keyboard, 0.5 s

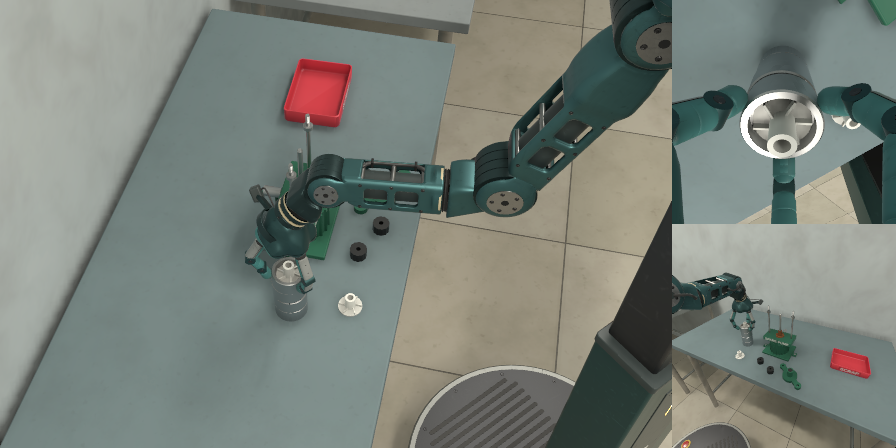R -82 1244 853, 0 100 0, 100 0 9, 57, tips 0 -38 152, 31 18 152, -33 19 153. Base. Camera 1363, 0 79 61, 100 0 0

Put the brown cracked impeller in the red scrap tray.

> z16 thumb 0 -7 0 index 8 4 0 middle -7 4 0
